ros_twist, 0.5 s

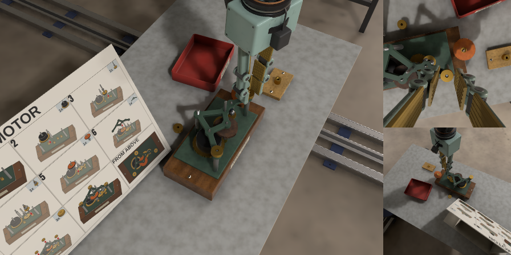R 722 381 144, 0 0 -100, -94 35 0, 32. Camera 1309 573 834, -50 -30 -81, -51 86 0

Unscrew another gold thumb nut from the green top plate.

twist: {linear: {x: 0.000, y: -0.001, z: 0.000}, angular: {x: 0.00, y: 0.00, z: -0.51}}
gripper: {position: 0.020}
